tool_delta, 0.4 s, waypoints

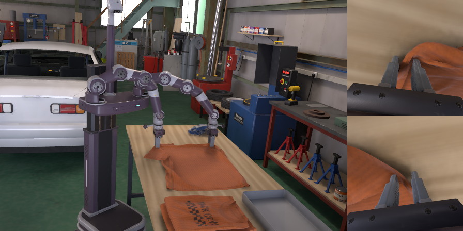R -57 807 2099, 0 100 1, -24 -1 97, 28. L 327 807 2188, 0 100 0, 24 0 -97, 28. Base. Camera 1654, 2 27 96, 100 -7 0

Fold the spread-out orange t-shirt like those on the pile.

R500500500 L500500500 B493504500
